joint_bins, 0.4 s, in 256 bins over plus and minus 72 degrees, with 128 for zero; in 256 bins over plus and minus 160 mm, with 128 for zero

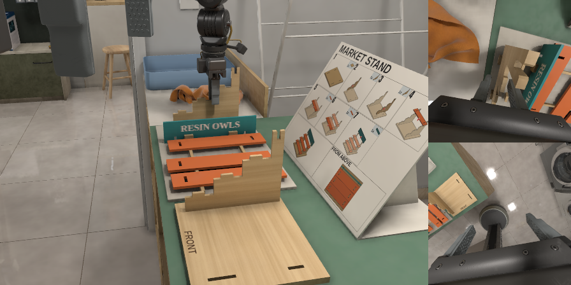R joints 135 28 -118 110 -72 35 168, 480 -219 420, 0 0 -100, 0 -100 0, 110. L joints 82 73 -105 82 -67 1 -61, 424 610 91, 0 0 -100, 33 -94 0, 36. Torso joints 850. Camera 593 -494 473, -14 90 -42, 99 15 0

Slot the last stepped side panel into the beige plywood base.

128 128 128 128 128 128 128 255 127 127 128 127 130 128 128 83 128
